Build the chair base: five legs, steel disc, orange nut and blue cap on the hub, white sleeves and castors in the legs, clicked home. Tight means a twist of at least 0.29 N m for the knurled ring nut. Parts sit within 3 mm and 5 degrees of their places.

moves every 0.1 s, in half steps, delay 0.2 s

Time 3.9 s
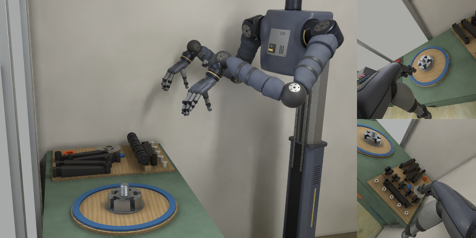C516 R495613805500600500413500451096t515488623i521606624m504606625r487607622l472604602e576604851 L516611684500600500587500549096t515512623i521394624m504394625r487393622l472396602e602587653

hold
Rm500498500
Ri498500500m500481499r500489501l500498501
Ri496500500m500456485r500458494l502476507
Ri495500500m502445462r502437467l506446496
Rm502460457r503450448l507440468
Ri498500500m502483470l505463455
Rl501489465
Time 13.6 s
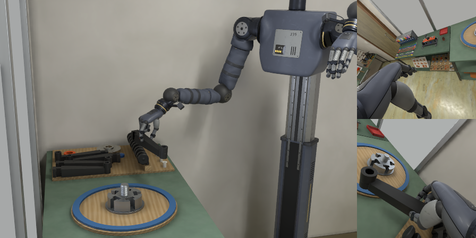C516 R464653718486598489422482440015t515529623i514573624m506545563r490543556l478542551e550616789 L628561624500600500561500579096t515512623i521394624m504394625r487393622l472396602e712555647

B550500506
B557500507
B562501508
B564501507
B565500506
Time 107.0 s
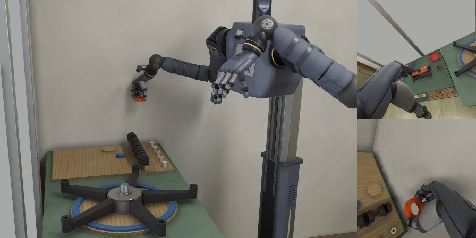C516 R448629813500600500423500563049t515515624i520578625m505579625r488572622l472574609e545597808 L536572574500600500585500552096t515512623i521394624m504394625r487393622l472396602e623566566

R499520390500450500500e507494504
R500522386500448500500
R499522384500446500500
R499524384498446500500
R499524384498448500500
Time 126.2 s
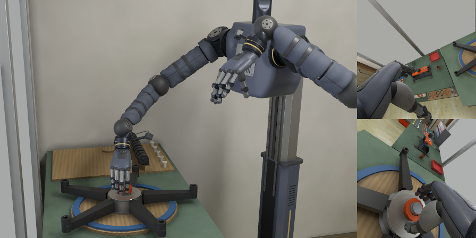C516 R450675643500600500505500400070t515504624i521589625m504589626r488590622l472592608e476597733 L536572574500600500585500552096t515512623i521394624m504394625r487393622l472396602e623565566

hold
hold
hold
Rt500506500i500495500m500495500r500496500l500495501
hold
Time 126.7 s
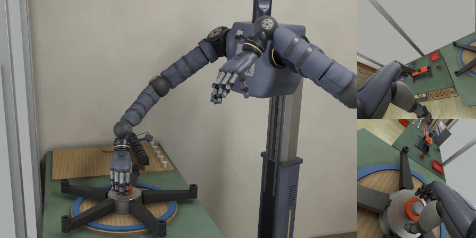C516 R449676643500600500505500400070t515504624i521589625m504589626r488590622l472592608e476598733 L536572574500600500585500552096t515512623i521394624m504394625r487393622l472396602e623565566

Rt500505500m500495500r500496500l500495500
Rt500505500i500495500m500495500r500495500l500496500
Rt500505500i500495500m500495500r500495500l500496500
Rt500499500i500495500m500495500r500495500l500495500
Rt500499500i500495500m500495500r500495500l500496500
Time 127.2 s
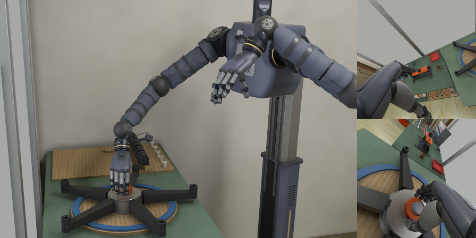C516 R449676643500600500505500400058t515510624i521583625m504583626r488585622l473585609e476598733 L536572574500600500585500552096t515512623i521394624m504394625r487393622l472396602e623565566

Rt500501500i500499500m500499500r500494500l500495500
Rt501521498i500491499m500495499
Rt503542489i500480496m501490497
Rt506556477i499471492m501484495
Rt506554478i499470492m501483495
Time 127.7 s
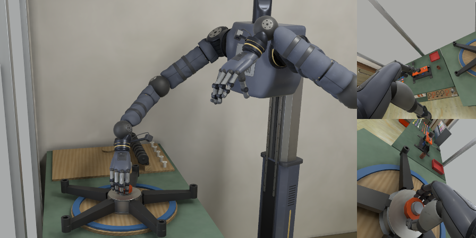C516 R449676643500600500505500400051t515513624i521578625m504579626r488576622l473577609e476598733 L536572574500600500585500552096t515512623i521394624m504394625r487393622l472396602e623565566

R501500496500506500500t506554477i498467490m501479494r500496500l500497500
R501500496502520500500
R501500496502536500500t506554476
R499500496500548500500r500492498
R499500498498556500500
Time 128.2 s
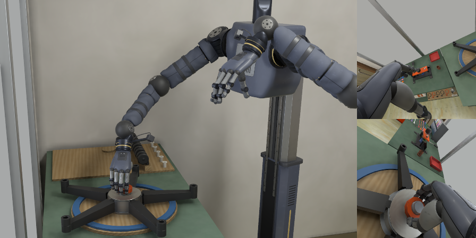C516 R450676643500600501495501400049t514515624i521578625m504580625r488573622l472574609e476597734 L536572574500600500585500552096t515512623i521394624m504394625r487393622l472396602e623565566

R499500498498558500500
R499500496500558500500
R497500497500560500500
R496500499500560502500t513555475m500478494
R494500500500560502500
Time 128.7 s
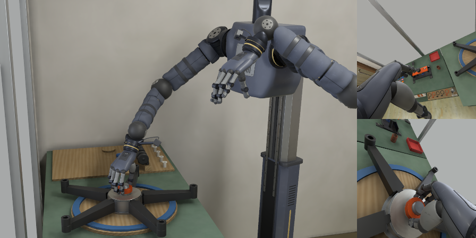C516 R450676642500600501452501412049t510515624i521578625m504580625r487572622l472574609e479602737 L536572574500600500585500552096t515512623i521394624m504394625r487393622l472396602e623565566

R494498500502554500500t519555476
R493498502502542500500t522555475
R495498505500528500500t525556475i497471491
R497498505500516500500
Rt523556474 L499500504
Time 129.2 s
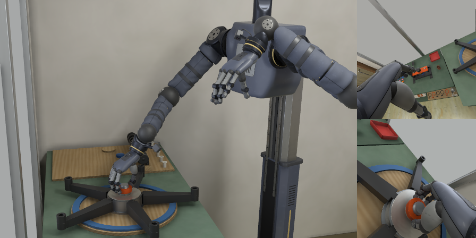C516 R449677641500600500417500444048t503515623i523576625m505580626r487573622l472574609e487609733 L536572574500600500585500552096t515512623i521394624m504394625r487393622l472396602e623565566

R500498500 L500500502
Rt521556474i497468490m499479494
Rt521556473r501496499
hold
Rr500498500
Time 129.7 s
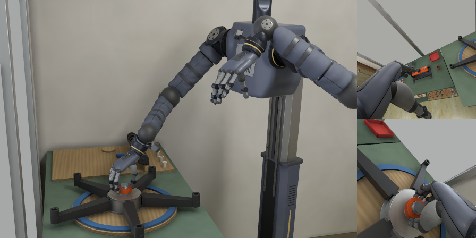C516 R449676642500600500415500447049t511515624i523577626m504579626r487571621l472574609e488610732 L536572574500600500585500552096t515512623i521394624m504394625r487393622l472396602e623566566

hold
hold
Rt515555473i496465488r500502500
Rr500504500
Rt513555474i498465489m501481494r500502500
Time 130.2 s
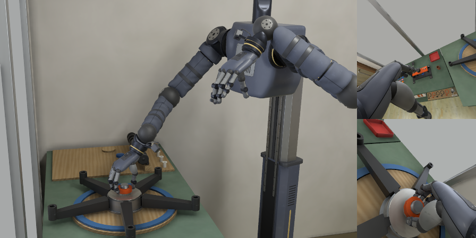C516 R449676642500600500415500447048t517515624i523579626m503579626r487570622l472574609e487610733 L536572574500600500585500552096t515512623i521394624m504394625r487393622l472396602e622566566

Ri500466489r501493498
hold
R503500497500504500500
Rt508555475i499465489r500502501 L502500499
hold
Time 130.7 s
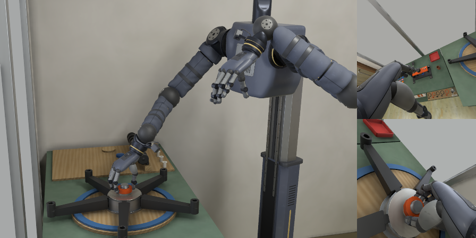C516 R448676643500600500415500447048t520515624i521579625m502578625r488568621l472574609e487610733 L536572574500600500585500552096t515512623i521394624m504394625r487393622l472396602e623566566

hold
Rt506554475m503482495
hold
Rt504553475
hold
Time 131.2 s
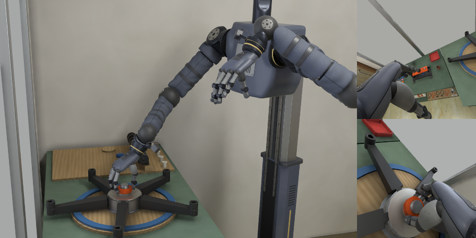C516 R448676643500600500415500448048t521516624i522579626m502578625r487570622l472574609e488610732 L536572574500600500585500552096t515512623i521394624m504394625r487393622l472396602e623565566

hold
R503498495500514500500e501500488
R503498495500530500500t503553476r500499500
R501500494500542500500
R501500496500550500500
